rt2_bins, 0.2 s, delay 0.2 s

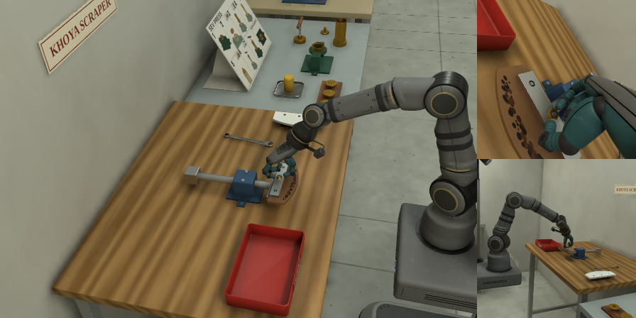R 514 -7 73, -1 0 -100, 94 35 -1, 11, tips 15 23 90, 15 56 91, 5 37 60. Base. Camera 272 1031 1023, 25 -73 -63, -96 -28 -6

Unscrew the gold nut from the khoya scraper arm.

0 127 128 129 128 129 73 218 128 128 128 128 128 128 128 128 128 128 128 128
